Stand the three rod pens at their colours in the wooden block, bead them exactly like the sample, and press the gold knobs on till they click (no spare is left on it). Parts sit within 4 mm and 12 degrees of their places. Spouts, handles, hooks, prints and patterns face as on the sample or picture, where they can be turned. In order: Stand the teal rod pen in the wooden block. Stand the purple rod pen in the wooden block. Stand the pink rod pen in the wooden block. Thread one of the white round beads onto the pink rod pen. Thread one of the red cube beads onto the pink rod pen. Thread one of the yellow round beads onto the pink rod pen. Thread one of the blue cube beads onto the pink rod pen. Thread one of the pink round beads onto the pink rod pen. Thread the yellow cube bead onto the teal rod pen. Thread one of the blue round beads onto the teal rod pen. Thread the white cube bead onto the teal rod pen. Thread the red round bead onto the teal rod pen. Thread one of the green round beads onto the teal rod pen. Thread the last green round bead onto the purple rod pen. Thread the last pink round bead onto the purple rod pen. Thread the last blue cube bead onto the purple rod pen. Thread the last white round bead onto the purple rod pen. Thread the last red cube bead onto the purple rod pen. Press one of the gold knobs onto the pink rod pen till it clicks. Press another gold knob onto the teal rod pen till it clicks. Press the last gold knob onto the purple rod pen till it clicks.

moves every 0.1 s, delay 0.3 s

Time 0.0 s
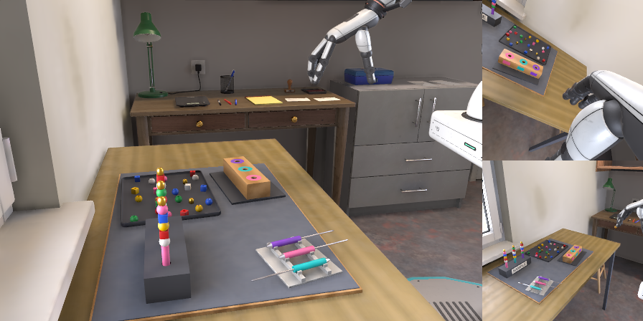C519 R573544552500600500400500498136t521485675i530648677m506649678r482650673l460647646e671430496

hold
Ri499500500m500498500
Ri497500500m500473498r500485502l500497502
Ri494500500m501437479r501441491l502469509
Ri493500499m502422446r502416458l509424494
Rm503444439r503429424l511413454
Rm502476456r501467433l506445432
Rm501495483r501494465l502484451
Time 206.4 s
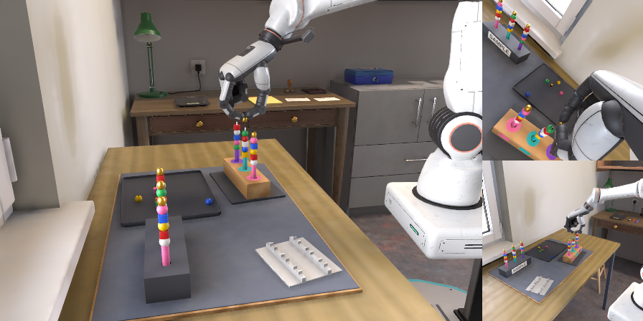C519 R501563503500600500408500461000t524552655i526578657m510564589r485560580l469559573e629480503

R501505498
R501505498
R501504499
R501504500
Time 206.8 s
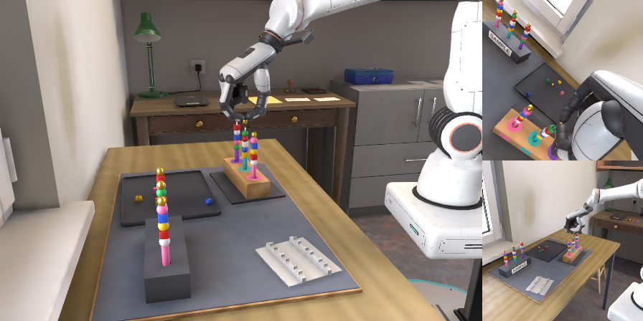C519 R501564503500600500408500461000t524552655i526578657m510564589r486561580l469559573e629480503

R501504500
R501503500
R500503501
R500503501
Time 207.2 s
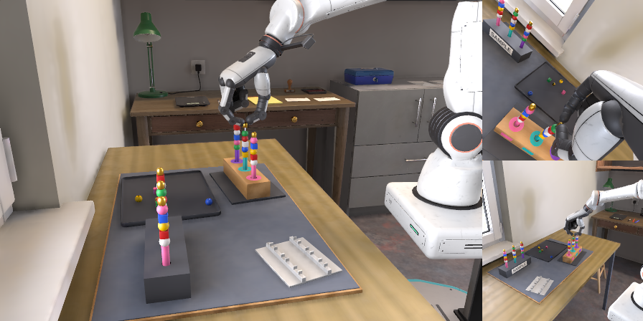C519 R501566502500600500408500461000t524552655i526579657m510564589r486561580l469559573e629480503

R501503500
R501503500
R501504500
R501504501
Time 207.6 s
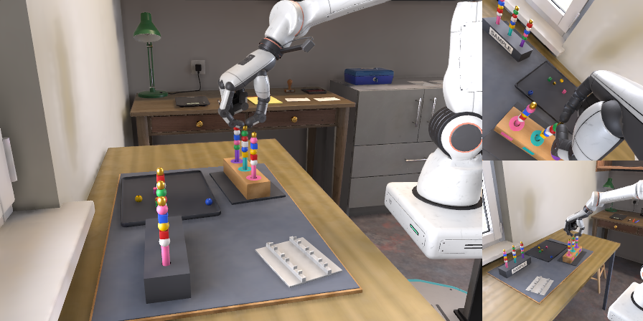C519 R501568502500600500408500461000t524552655i526579657m510564589r486561580l469559573e628481503

hold
R501504500
hold
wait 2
R501501500t501505498i501496498
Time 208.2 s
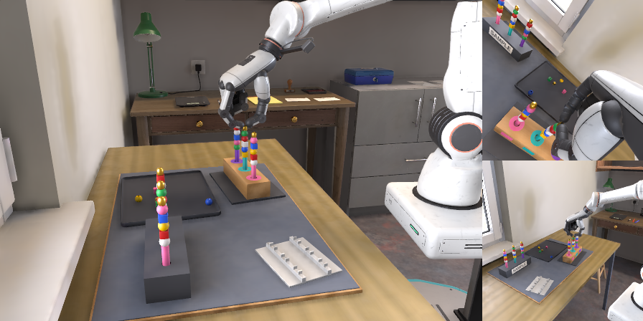C519 R501568502500600500408500461000t524552654i526579657m510564589r486561580l469559573e628480503

R501499500t500501500i500499500
R501499500t500499500i500501500
R501498500t500498500i500502500
Rt500497500i500503500
R501496501t500494500i499507500m500499505r500498503l501498503
R501491501t500496500m500498510r500496505l501496504
R498486499m499497511r500497509l501498507
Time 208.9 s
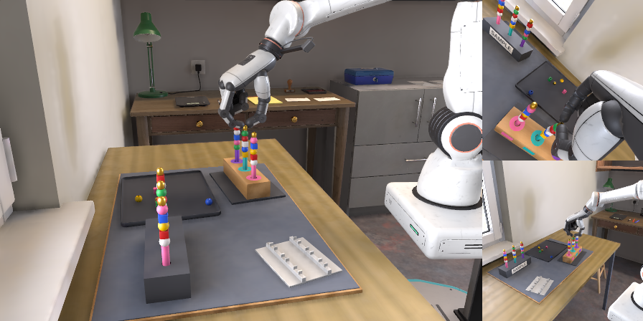C519 R501568502500600500408500461000t524551655i526580657m510564589r486561580l469559573e628481503

R484487492t501500500m499500509r500499507l500499505
R468491484500501500500m499501506r500500506
R458501478500502500500i500500499m500500503l500500502
R456512477m500500503r500500503l501500502
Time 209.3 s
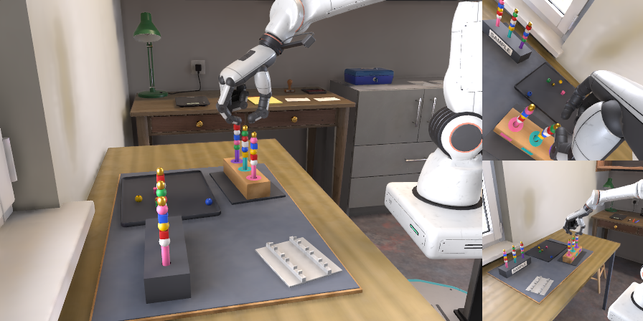C519 R501564502500600500408500461006t524546655i525586657m509561598r486557585l469556577e629480503

R459524478500501501500r500500503l501500502
R462531480500502501500l501500502
R463534481499502502500l500500502
R464535482499502502500l500500502
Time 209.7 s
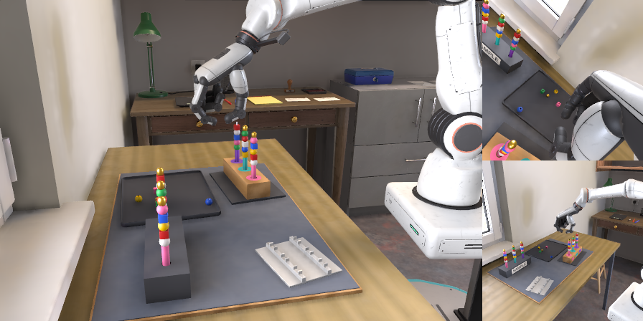C519 R484565494501600500407501463006t525547655i525587657m509561604r486557591l469556581e614483503

R464536482
R465535481500502502500
R468532483
R472528485
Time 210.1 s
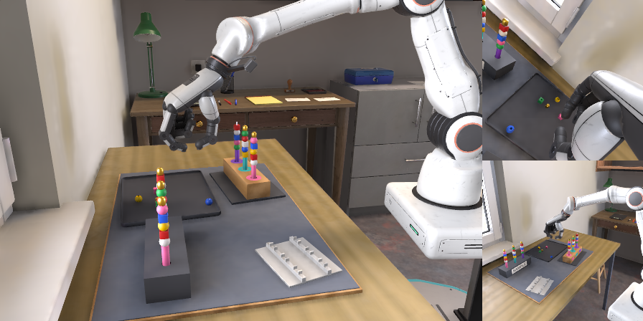C519 R467579485502600500406502465006t525547655i525587656m509561605r486557594l469556584e596489502

R479521490
R486513493499501502500
R494505497
hold
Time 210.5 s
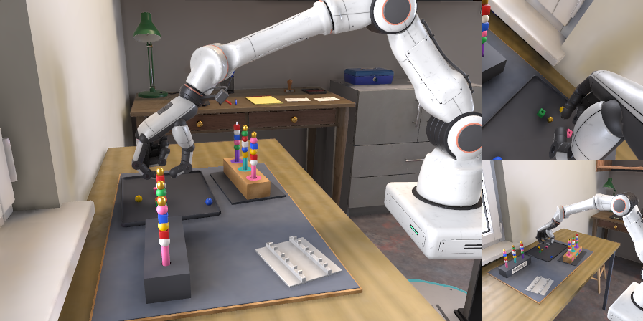C519 R453594478502600501406502467006t525547655i525587656m509561605r486557594l469556584e580499499

hold
hold
hold
hold
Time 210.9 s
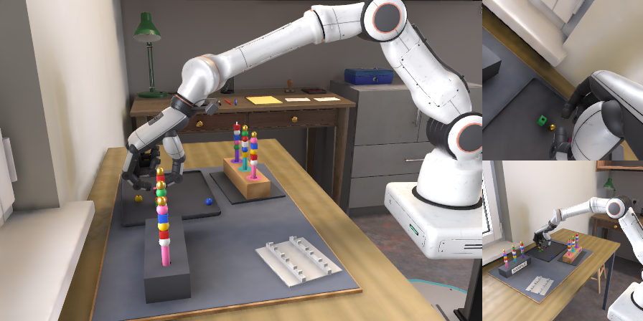C519 R449598476501600500405501467006t525547655i525587656m509561605r486557594l469556584e577502498

R500498502
hold
hold
hold
R502503498
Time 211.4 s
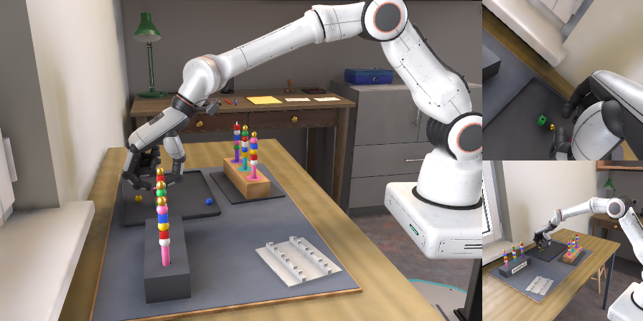C519 R449597476500600500405500468006t525547655i525587656m509561605r486557594l469556584e577502498

R503507496
R502511497
R501511499
R502510499
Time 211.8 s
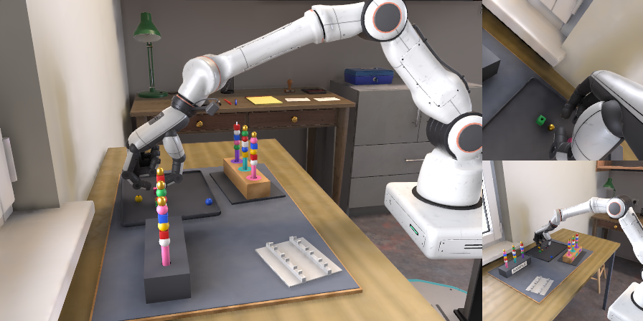C519 R449598476500600500405500468006t525547655i525587656m509561605r486557594l469556584e577502498

R501508499
R501504500
R501502501
hold
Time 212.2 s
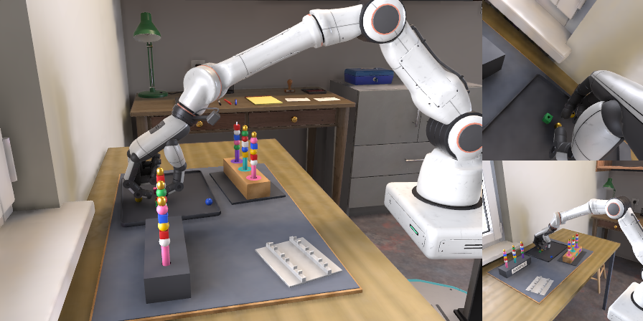C519 R449603475500600500405500468006t525547655i525587656m509561605r486557594l469556584e576503498

hold
hold
Rt500505500i501495500
hold
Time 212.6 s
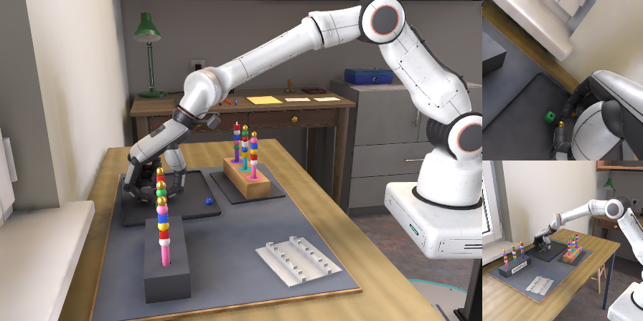C519 R449605475500600500405500468006t525547655i525587656m509561605r486557594l469556584e575503498

hold
Rt500503500i500495500
Ri500495500
Rt500503500i500495500
Rt500499500i500499500
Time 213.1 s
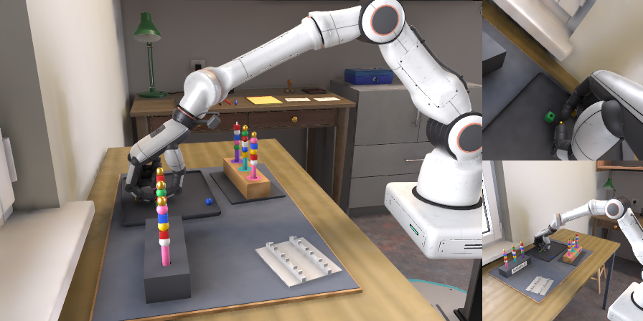C519 R449605475500600500405500468000t525551655i526583657m509561605r486557594l469556584e575503498

Rt500501498i500498498m500500499l501500500
Rt500503498i501496498m500500496r500500497l501500497
Rm500500495r500500496
R501494500t500504498m500500495r500500496l501501496
